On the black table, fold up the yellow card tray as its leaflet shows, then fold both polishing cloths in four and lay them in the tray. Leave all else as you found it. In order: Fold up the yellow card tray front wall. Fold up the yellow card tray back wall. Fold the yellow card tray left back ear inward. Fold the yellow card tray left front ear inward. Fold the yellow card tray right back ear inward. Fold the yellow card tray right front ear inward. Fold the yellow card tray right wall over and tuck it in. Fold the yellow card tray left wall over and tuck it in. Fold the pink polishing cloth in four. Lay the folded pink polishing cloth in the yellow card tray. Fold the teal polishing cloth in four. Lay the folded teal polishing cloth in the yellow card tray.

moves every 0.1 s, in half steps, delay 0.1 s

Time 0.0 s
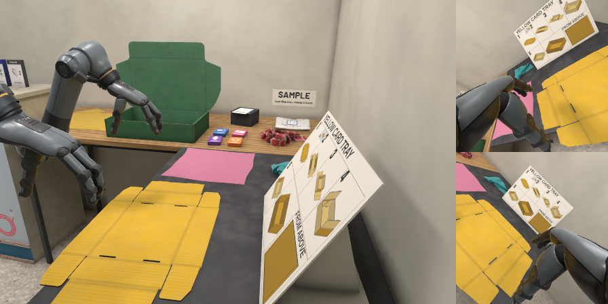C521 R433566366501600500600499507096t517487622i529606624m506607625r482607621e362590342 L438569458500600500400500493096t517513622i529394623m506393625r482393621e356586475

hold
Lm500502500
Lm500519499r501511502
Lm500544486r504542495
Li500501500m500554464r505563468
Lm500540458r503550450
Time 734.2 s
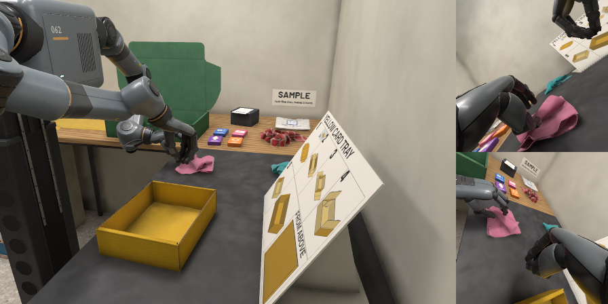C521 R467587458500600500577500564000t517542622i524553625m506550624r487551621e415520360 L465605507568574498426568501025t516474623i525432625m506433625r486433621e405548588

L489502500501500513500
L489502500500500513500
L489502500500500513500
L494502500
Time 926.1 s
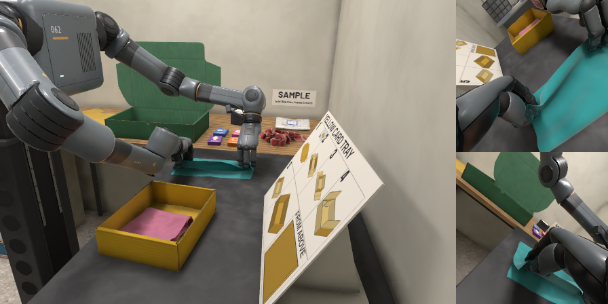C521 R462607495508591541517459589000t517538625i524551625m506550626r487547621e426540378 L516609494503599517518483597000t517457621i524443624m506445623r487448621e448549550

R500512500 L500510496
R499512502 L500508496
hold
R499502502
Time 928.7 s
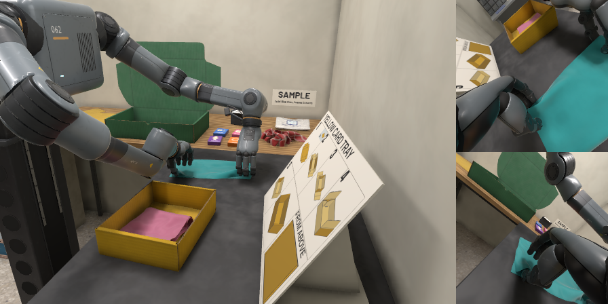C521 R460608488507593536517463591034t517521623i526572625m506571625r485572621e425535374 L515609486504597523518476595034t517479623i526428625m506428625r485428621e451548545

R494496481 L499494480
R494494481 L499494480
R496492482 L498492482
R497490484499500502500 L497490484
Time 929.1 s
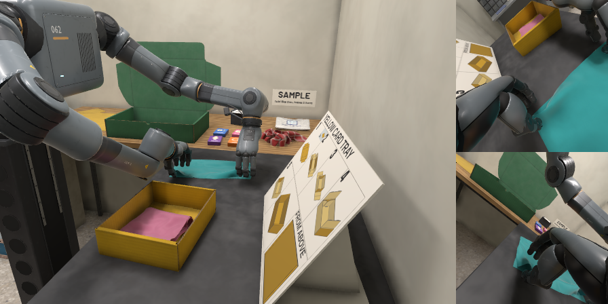C521 R459607484507593536518463591034t517521623i526572625m506571625r485572621e423534371 L515608482504597524518476595034t517479623i526428625m506428625r485428621e452547543

R497488486497500501500 L496490483497500501500e496506492
R497488486496500500500 L497488486496500500500
R499488487496500500500 L498488489496500500500
R498490493497500501500 L498490493496500500500
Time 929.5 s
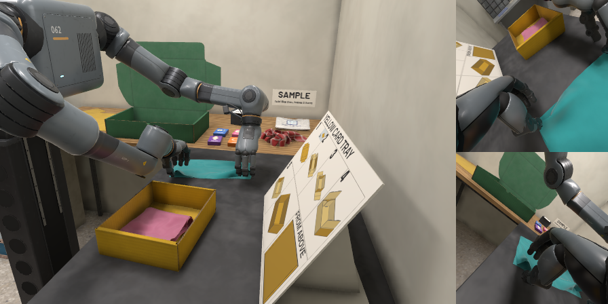C521 R459604481507594534518465592034t517521623i526572625m506571625r485572621e423529369 L515605479504598521518478596034t517479623i526428625m506428625r485428621e451548542

hold
hold
hold
R504480484497504501500
R508462469496508500500
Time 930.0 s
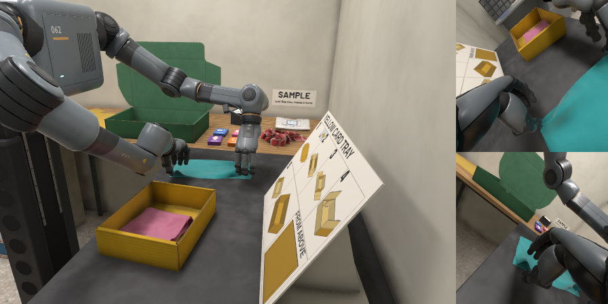C521 R459604480506594533518466592034t517521623i526572625m506571625r485572621e424526368 L514605478504598520518480596034t517479623i526428625m506428625r485428621e451548542

R511454459496510500500
R510456457496510500500
R513460454497510501500
R514466452497508501500
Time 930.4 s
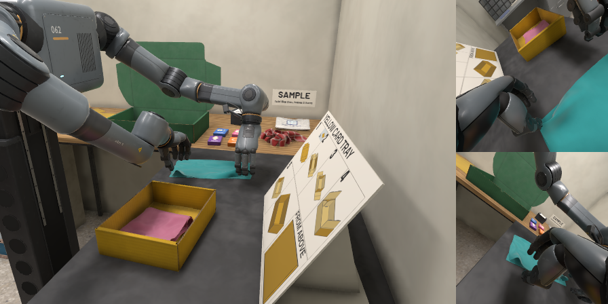C521 R461594471508595530525469592034t517521623i526572625m506571625r485572621e421515362 L514605478504598520518479596034t517479623i526428625m506428625r485428621e451548542

R515470450496508500500
R516470451496508500500
R518474451497508501500
R516478451497508503500
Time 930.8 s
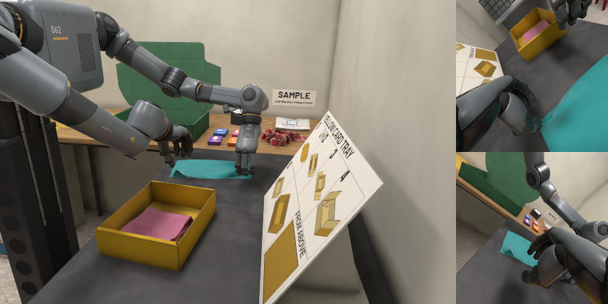C521 R464587460510596527531471591034t517521623i526572625m506571625r485572621e415506357 L514605478504598520518479596034t517479623i526428625m506428625r485428621e451548542

R518480451497508503500
R519484456497506501500
R515488459497506501500
R513492464
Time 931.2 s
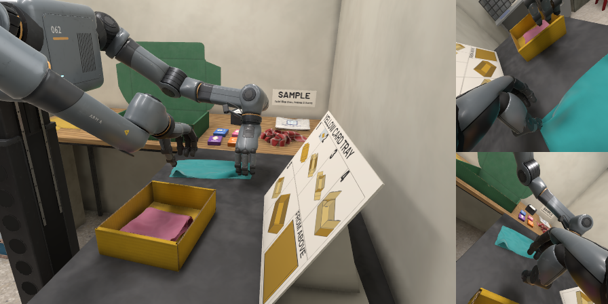C521 R468584451510596525536473589034t517521623i526572625m506571625r485572621e411500355 L514605478504598520518479596034t517479623i526428625m506428625r485428621e451548542

R508496478498502499500
hold
R500500500
hold
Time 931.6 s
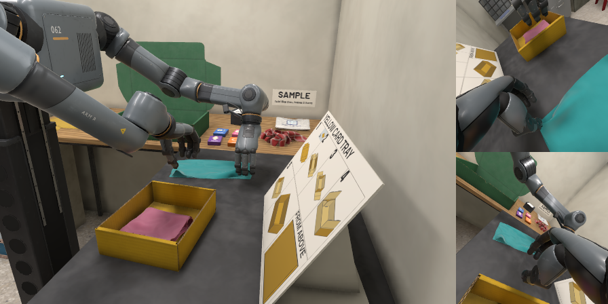C521 R469583446510597523537474589034t517521623i526572625m506571625r485572621e409499354 L514605478504598520518479596034t517479623i526428625m506428625r485428621e451548542

R500498500500502500500
R504498489499510502500
R509496476497520503500
R509494469494526504500
R510494467494526504500
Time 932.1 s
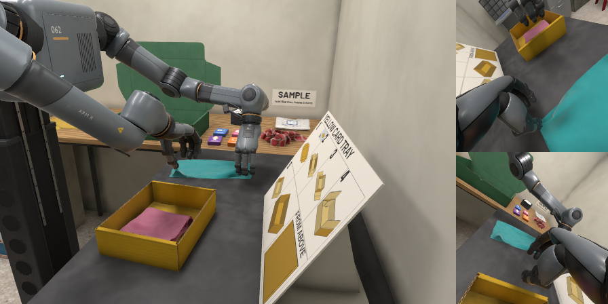C521 R471582443511597521547476585034t517521623i526572625m506571625r485572621e407496354 L515605478504598520518479596034t517479623i526428625m506428625r485428621e451548542

R510496467495526502500
R510496467495526502500
R512494468494526504500
R512494468494524504500
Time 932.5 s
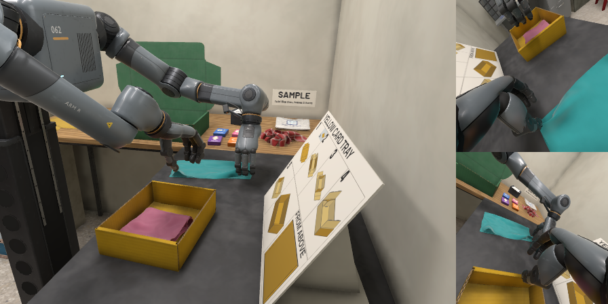C521 R473582437512598516561480577034t517521623i526572625m506571625r485572621e405493353 L514605478504598520518479596034t517479623i526428625m506428625r485428621e451548542

R511494472495524502500
R508496473497522503500e497478503
R507496477497518503500e500476504
R508498479497516501500e502480505
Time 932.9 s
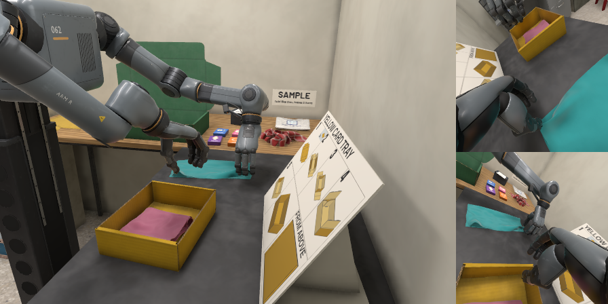C521 R475581430511599510575485564034t517521623i526572625m506571625r485572621e404486354 L514605478504598520518479596034t517479623i526428625m506428625r485428621e451548542

R504500489497510501500e501492503
Re500496500
hold
hold
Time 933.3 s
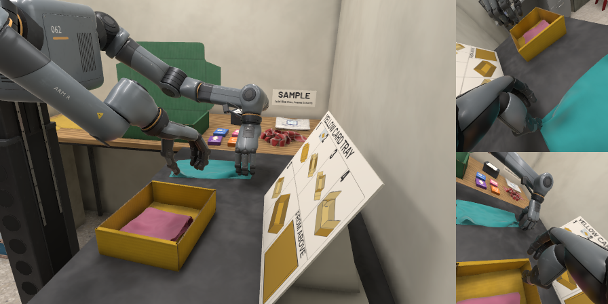C521 R476580428511599508579486560034t517521623i526572625m506571625r485572621e404485354 L514605478504598520518479596034t517479623i526428625m506428625r485428621e451548542

L495504513504500500500
L492508527509500499500
L493510536509500499500
L497508535507500498500
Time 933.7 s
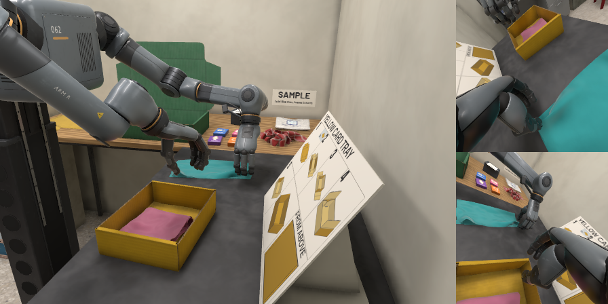C521 R476580427511599508579486560034t517521623i526572625m506571625r485572621e404485354 L513606482504597524518475595034t517479623i526428625m506428625r485428621e450548545

L500508534507500498500
L500508528507500498500
L502510522
L505510521
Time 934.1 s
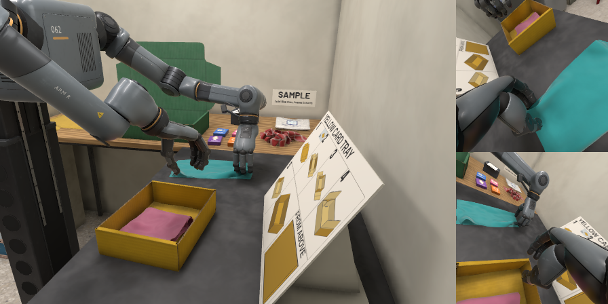C521 R476580428511599508579486560034t517521623i526572625m506571625r485572621e404485354 L513608489506596529518471594034t517479623i526428625m506428625r485428621e449548548

L505510521
L504512518
L501510513
L501506509
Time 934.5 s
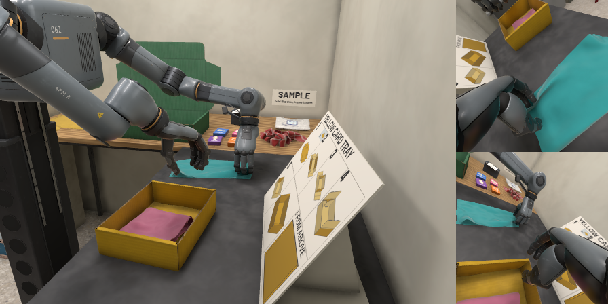C521 R476580428511599508579486560034t517521623i526572625m506571625r485572621e404485354 L514610493506596529518471594034t517479623i526428625m506428625r485428621e449548549

L500504504
hold
hold
hold
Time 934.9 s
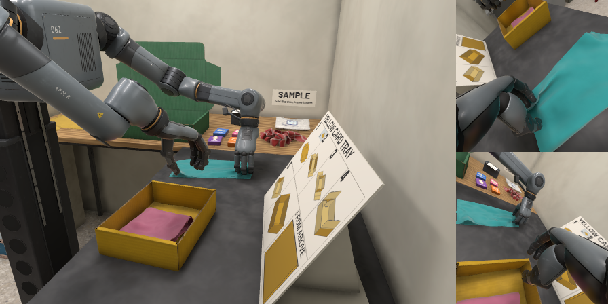C521 R476580428511599508579486560034t517521623i526572625m506571625r485572621e404485354 L515611494506596529518471594034t517479623i526428625m506428625r485428621e449548550

hold
L499502497
L499502491
L499500485
L498500482
L498500482
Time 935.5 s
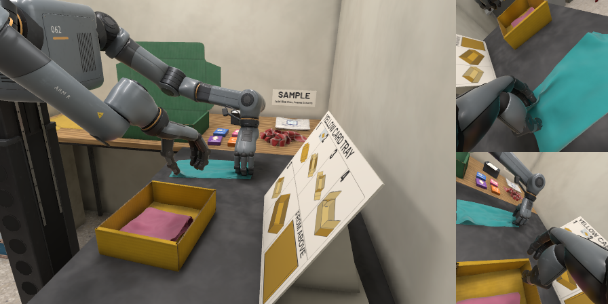C521 R476580428511599508579486560034t517521623i526572625m506571625r485572621e404485354 L514611492505596529518471594034t517479623i526428625m506428625r485428621e449548548

L500500483
L500498483
hold
hold
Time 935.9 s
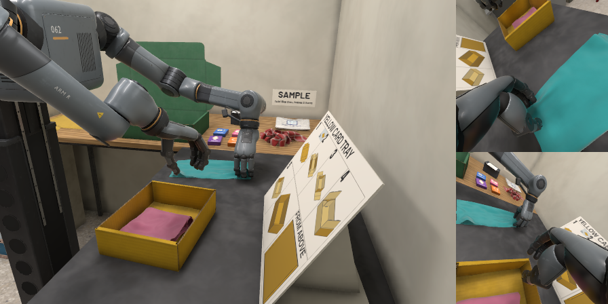C521 R476580428511599508579486560034t517521623i526572625m506571625r485572621e404485354 L514611488506596529518471594034t517479623i526428625m506428625r485428621e450548546

L500500500
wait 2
L499492497
L499482497
L499476502
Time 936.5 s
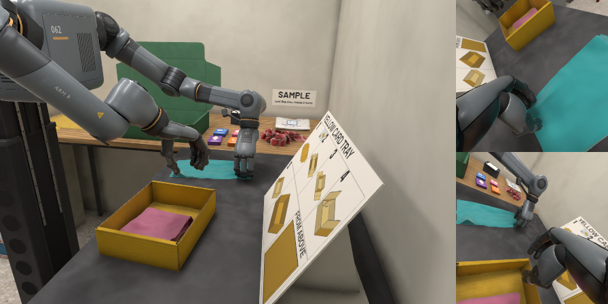C521 R476580428511599508579486560034t517521623i526572625m506571625r485572621e404485354 L514609488506596529518471594034t517479623i526428625m506428625r485428621e450548546

L502476507
L503482514
L504488518
hold
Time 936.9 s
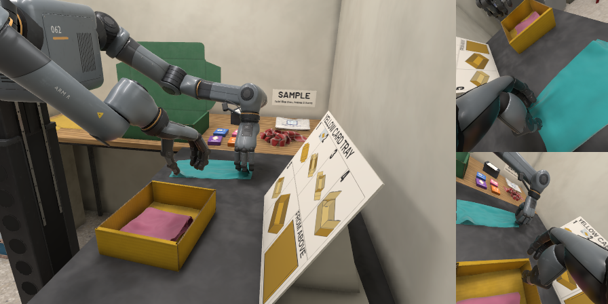C521 R476580428511599508579486560034t517521623i526572625m506571625r485572621e404485354 L515605490506596529518471594034t517479623i526428625m506428625r485428621e450547549

hold
hold
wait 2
L504506508
L507514511
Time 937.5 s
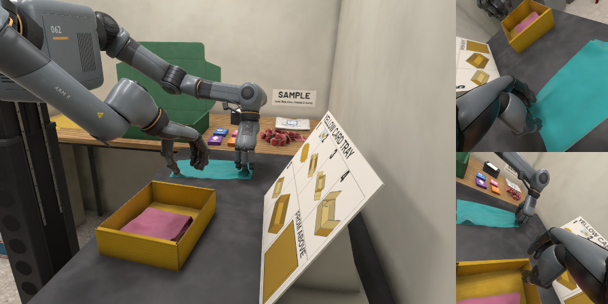C521 R476580428511599508579486560034t517521623i526572625m506571625r485572621e404485354 L515606491506596529518471594034t517479623i526428625m506428625r485428621e450546549

L508518514
L506520513
L503518510
L500516504
